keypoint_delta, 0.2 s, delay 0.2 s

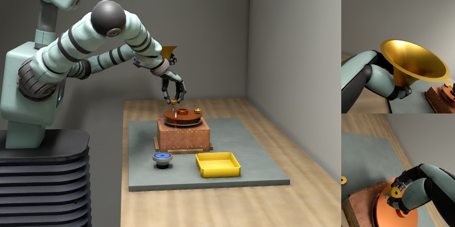R 4 360 1590, 0 100 0, 87 0 50, 19, tips 12 25 104, 20 55 105, 6 58 105. L -23 285 1970, 9 31 -95, -100 0 -9, 28, tips 13 -19 104, 20 -59 105, 5 -60 105. Base. Camera 1363, 0 25 97, 100 1 0

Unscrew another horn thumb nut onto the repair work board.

R501498500513501507487501492t501511497i499492498m500496499 L500499500514501501485501498t503487497i499508498m500506498 B500500500
